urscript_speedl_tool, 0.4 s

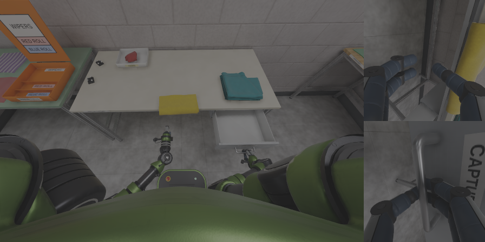R 475 923 225, -2 62 79, -1 -79 62, 0, tips 0 -6 142, 12 -1 143, -12 -2 143. L -102 819 352, -1 64 77, 0 -77 64, 22, tips 0 20 146, 12 -19 147, -12 -19 147. Base. Head 0 62. Camera 1575, 0 88 47, 100 0 0

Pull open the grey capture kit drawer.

speedl(in_tool([0.000, -0.013, -0.020, 0.00, 0.00, 0.00]), a=5) # right
rq_move(255) # right
set_thumb([0.000, 0.000, 0.000]) # right
set_index([0.000, 0.000, 0.000]) # right
set_middle([0.000, 0.000, 0.000]) # right
speedl(in_tool([0.000, 0.000, 0.000, 0.00, 0.00, 0.00]), a=5) # left
rq_move(209) # left
set_thumb([0.000, 0.000, 0.000]) # left
set_index([0.000, 0.000, 0.000]) # left
set_middle([0.000, 0.000, 0.000]) # left
set_base([0.000, 0.000, 0.000])
set_head([0.00, 0.00])
